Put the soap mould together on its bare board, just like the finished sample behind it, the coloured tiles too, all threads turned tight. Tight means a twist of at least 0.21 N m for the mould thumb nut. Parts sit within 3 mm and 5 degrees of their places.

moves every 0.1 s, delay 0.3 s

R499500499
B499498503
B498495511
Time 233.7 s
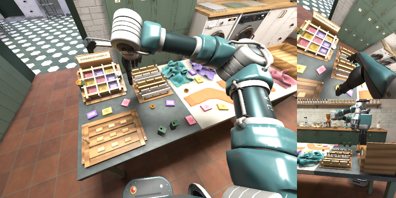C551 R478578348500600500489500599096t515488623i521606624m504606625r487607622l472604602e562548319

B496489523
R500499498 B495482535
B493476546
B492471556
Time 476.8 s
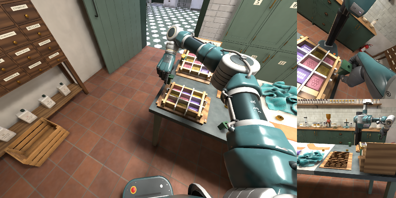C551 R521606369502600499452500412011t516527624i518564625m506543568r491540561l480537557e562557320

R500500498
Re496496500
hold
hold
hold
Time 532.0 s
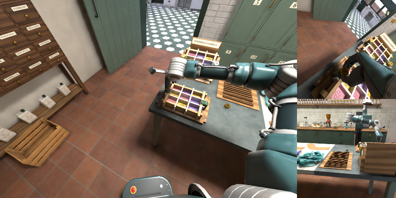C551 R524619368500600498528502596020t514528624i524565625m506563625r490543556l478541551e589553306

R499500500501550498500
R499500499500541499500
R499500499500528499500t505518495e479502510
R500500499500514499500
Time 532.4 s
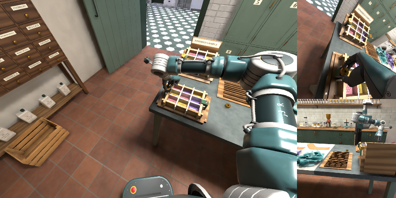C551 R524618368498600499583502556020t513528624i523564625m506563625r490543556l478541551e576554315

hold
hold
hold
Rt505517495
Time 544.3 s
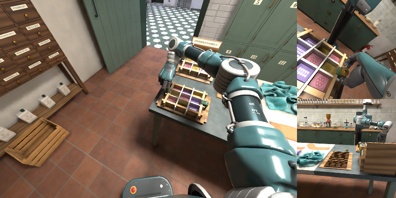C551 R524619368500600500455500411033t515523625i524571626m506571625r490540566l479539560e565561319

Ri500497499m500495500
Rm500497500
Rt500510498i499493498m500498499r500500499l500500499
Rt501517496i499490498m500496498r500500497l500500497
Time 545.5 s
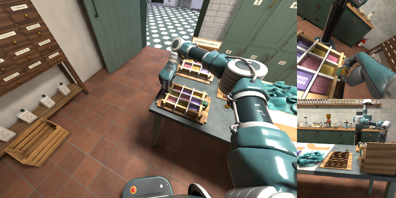C551 R524619368500600500430500428021t514528625i525564627m506564625r490540561l479540555e573561316

R500501498501548499500t505519494i497487496m500493497l500501498e540495472
R500501498501548500500
R500501498501548500500r500501499
R500501498501546499500l500501499e522484479
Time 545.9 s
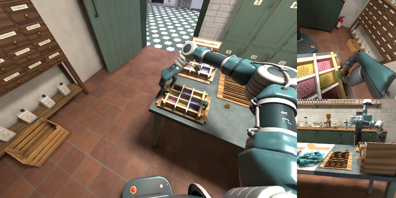C551 R524619368501600500400501494021t513528624i525563626m506564625r490541557l479541552e589559306

R500501498501541499500e513477486
R500501498500538499500r499501499
R500501498500536499500
R500502497500535498500e501489497
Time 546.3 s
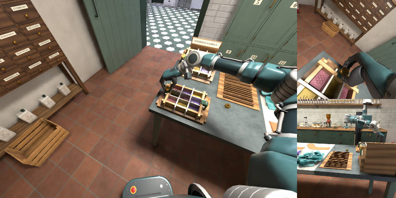C551 R524619368500600500415500552021t514528624i524564627m506564625r490542557l478542551e598553298

R500501497501534498500
R500501498500536498500
R500501498500539498500t506519495r500501500
R500501498501543498500
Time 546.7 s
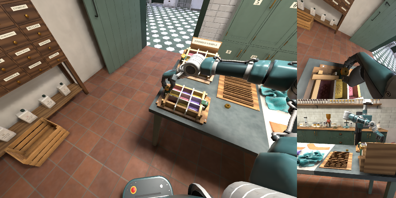C551 R524618368499600500449500586021t514528624i524564627m506565625r490542556l478542551e599547296

R500501498501546498500
R500500498500548498500
R500500499500548498500t504518495i497485495e466498527
R500500499500548498500
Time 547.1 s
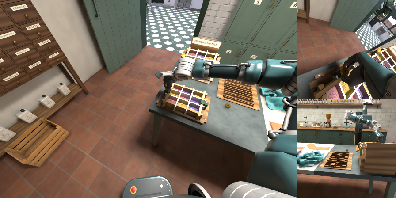C551 R524619368499600500506500600021t516529625i524565627m506564625r490543556l478542551e594547301

R500500498500548498500
R499500498500548498500e462504523
R499499499500547498500
R499499499500540498500
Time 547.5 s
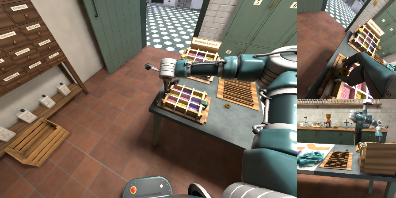C551 R524619368499600500567501575021t517528625i524564626m506563625r490543556l478542551e582548310

R499499498500527499500
R499499499500514499500t501514496i498488496m500497499
hold
hold
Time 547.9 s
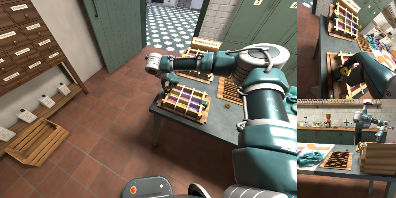C551 R524619367500600500593500537021t516528625i524564626m506563625r490543556l478542551e570550316

R500499498500500500500
Rt502515496
Rt501512497i499491498m500497499
R499499498500498500500t500504499i500497499m500499499
R499499499500497500500t500499500i500501500m500501500
R499499499500494500500t500498500i499501500m500501500
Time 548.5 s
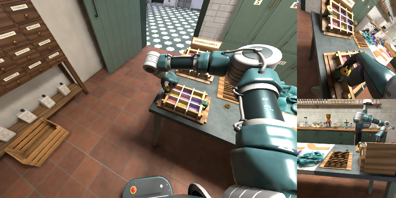C551 R524619367500600500595500532021t516527625i524564626m506564625r490543556l478542551e569551317

R499499499500490500500t500498500i499502500m500502500e504496498
R499499499500482500500t500498500i499502500m500503500
R499499499500474500500t500495500i500506499m500506500r500499501l500499501
R500500499499462501500t499495500i500508499m500508500r500500503e529494485
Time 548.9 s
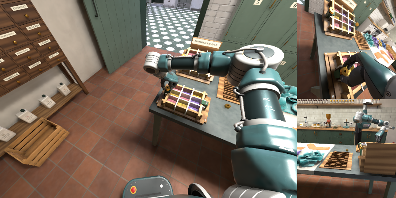C551 R524619368500600500591500542026t516525625i524567627m506566625r490543556l478542551e570550316

R500500499499452501500i500506499m500506500r500498506l501498505
R500499498500447501500r500499504l501499503e540497475
R499499498500446501500r500497504l501499506
R499499499500446501500i500499500r500498504e536501472
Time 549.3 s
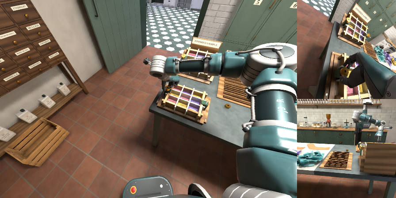C551 R524619368500600499562501579038t515520625i524574626m506573625r490542559l478541552e580547311

R499499499500447501500l500499504
R499499499500452502500l500500502e522499479
R500500499499458502500r500501501
R499499500499461501500r500501501e508495491
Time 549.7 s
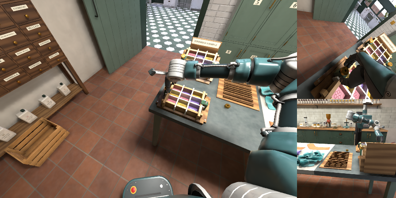C551 R524619367501600500483501599038t515520625i524573625m506574625r490539565l478539559e594547301

R499499500500464501500
R499498500501466502500
R500499499500466502500e504523500
R500499499500463501500
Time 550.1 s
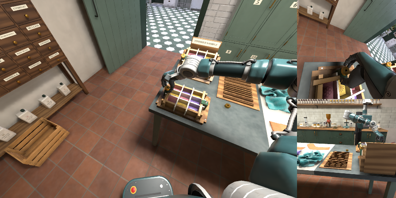C551 R524619368501600500436501576038t515520625i524573625m506574625r490540566l478539559e598546297

R500500499500461501500
R498500500500458501500
R499499500500453501500
R498499499500448501500e468513528
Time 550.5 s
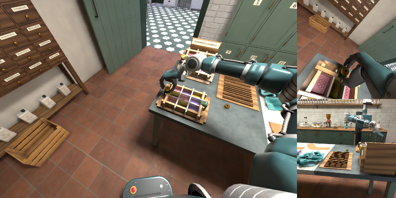C551 R524620368500600500409500542038t515520625i524573625m506574625r490540566l478539559e598555298

R499499499500446501500
R499499500500445500500
R499499500500445500500e447504531
R499499499500450500500
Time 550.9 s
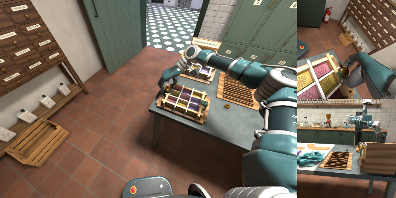C551 R524618368499600500406499466038t515520625i524573625m506574625r490540566l478539559e587559307

R499499499500461499500
R500500498500473498500
R501500499500484498500
R501499499500492499500
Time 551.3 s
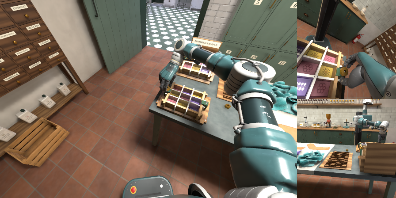C551 R524619368498600500440499420038t515520625i524573625m506574625r490540566l478539559e569562317

R500499499500497499500
hold
hold
Rt500506499i500496500m500496500
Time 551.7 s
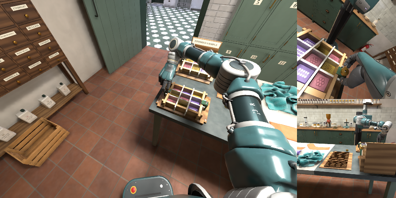C551 R524619368500600500453500411038t515520625i524573625m506574625r490540566l478539559e565562319

Rt500507499i500495500
Rt500506500i500495500m500496501
Rt500504500i500495500m500496500
Rt500503500i500495500m500495500
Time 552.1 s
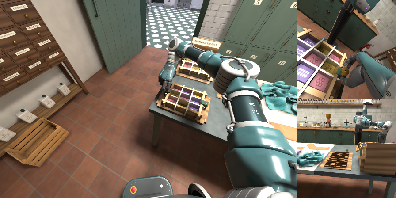C551 R524619368500600500453500411030t515525624i524569625m506570625r490540566l478539559e565562319

Rt500504500i500495500m500495500
Rt500499500i500499500m500495500
Rt500502499i500498499m500499499
Rt501509497i499495498m500497498r500500499l501500499
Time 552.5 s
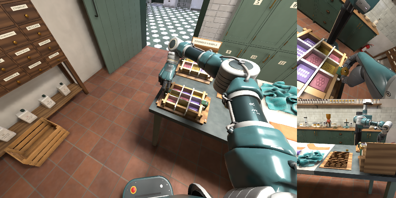C551 R524619368500600500453500411024t515527625i524566626m506566626r490540566l478539559e565562319

Rt501516496i499492498m500495497r500500497l501500497
R499499499500504500500i499492498m500494498
R499499498500512500500m500494498r500500497
R499500498501524500500i499491498r500500497l500500498e521499493
R499500498501535499500t502514496m500494498l500500498
R499499498501543499500t503515496m500493498r500500497l500500498
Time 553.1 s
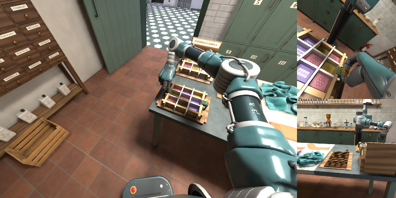C551 R524619368500600500450500413022t515529624i524565625m506566625r490540563l479540557e567562318

R499500498500547500500t503516495i498491497r500501497l501501498e543499476
R499500498501548500500l501501498
R499500497501548500500r500501498l500501498
R499501497501548500500e535492474
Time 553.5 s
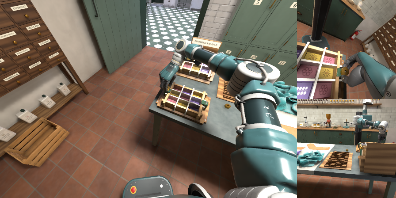C551 R524619368501600500415501448021t514528624i524565626m506565625r490540560l479540555e581561311

R499501498500548500500
R499501498500546499500t504517496i499492498r500501498l500501498
R499501498501541499500e513479486
R500501498501537499500
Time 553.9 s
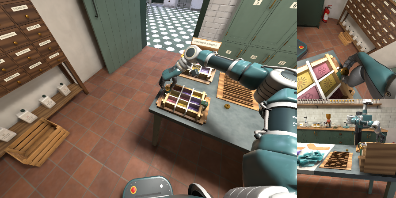C551 R524619368500600500402500520021t514528624i524564625m506565625r490541558l478541552e595557301

R500501498501535499500t505517495r499502499e501474495
R499502498500534499500
R499501498500533499500
R499501498500535499500
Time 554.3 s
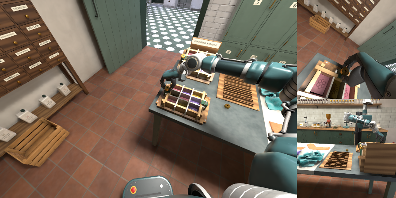C551 R524619368500600500422500563021t514528624i524565625m506565625r490542556l478542551e599548296

R499501498501537498500e490494509
R499501498501540498500
R499501499501544498500
R499501499500547498500e473499523
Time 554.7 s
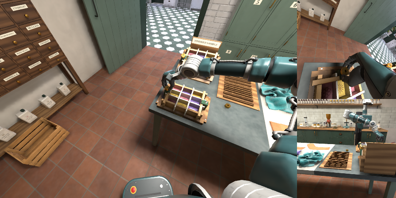C551 R524619368499600499466500594021t515529624i524565626m506565625r490543555l478542551e596544298

R499500499500548498500
R499500499500548498500e465498525
R500500499500548498500
R500500499500548498500e461503523
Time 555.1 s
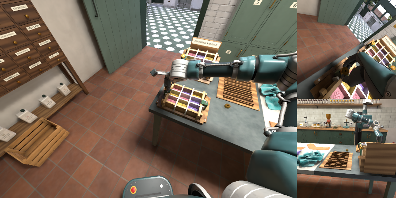C551 R524619368499600500528501596021t516529624i524565626m507565625r490543555l478542551e587543306

R500500499500547498500
R499499499500542498500
R499499499500530498500
R500499499500517499500
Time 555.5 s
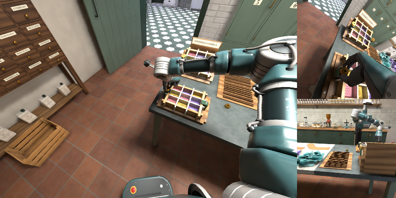C551 R524619368499600500576501565021t516529624i524565626m507565625r490543555l478542551e573544314

hold
hold
R500499499500499500500t501514496m499495497
R500499499500497500500t500506499i499497499m500498499
